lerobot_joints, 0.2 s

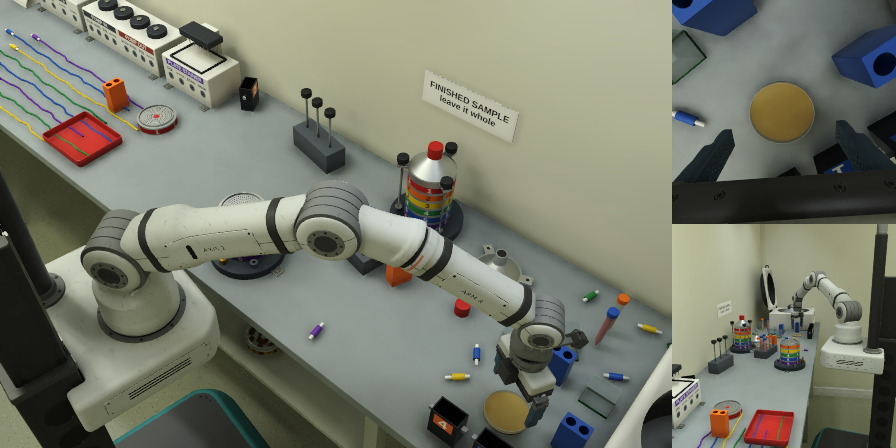R joints 50 62 59 0 59 -32, 513 -545 78, 1 0 -100, -32 -95 0, 104. Torso joints 531. Base. Camera -146 -852 1203, 43 54 -72, 79 -62 0
{"j1.pos": 50.3, "j2.pos": 61.7, "j3.pos": 59.0, "j4.pos": 0.3, "j5.pos": 59.1, "j6.pos": -31.6, "grip.pos": 95, "t1.pos": 530.8, "forward.pos": 0.0, "left.pos": 0.0, "turn_left.pos": 0.0}

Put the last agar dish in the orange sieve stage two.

{"j1.pos": 50.2, "j2.pos": 62.4, "j3.pos": 59.1, "j4.pos": 0.3, "j5.pos": 58.2, "j6.pos": -31.5, "grip.pos": 95, "t1.pos": 530.7, "forward.pos": 0.1, "left.pos": 0.0, "turn_left.pos": 0.0}
